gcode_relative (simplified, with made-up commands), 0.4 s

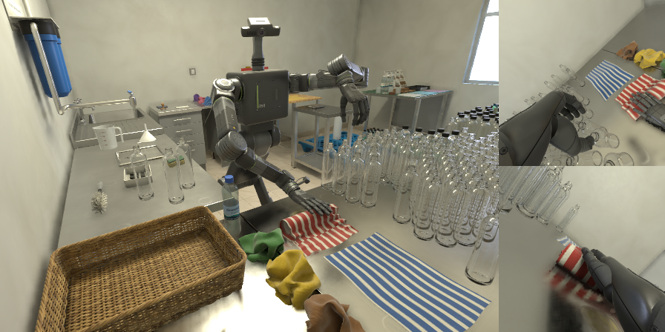R 514 -126 -10, 56 -10 -83, 82 -9 56, 30, tips 55 104 74, 27 144 96, 4 154 102, -17 145 98, -40 124 83. L 504 53 363, 0 0 -100, -97 22 0, 46, tips 15 -16 125, 21 -77 125, 4 -78 126, -13 -78 122, -28 -80 109. Base. Camera 1121 -834 604, -77 52 -38, 57 82 -4

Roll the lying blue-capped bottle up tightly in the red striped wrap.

T1 G91 G1 X-19.0 Y2.4 Z0.4 A0.0 B0.0 C0.0 S29.9
T1 M100 (little) -0.7 -1.2 1.6
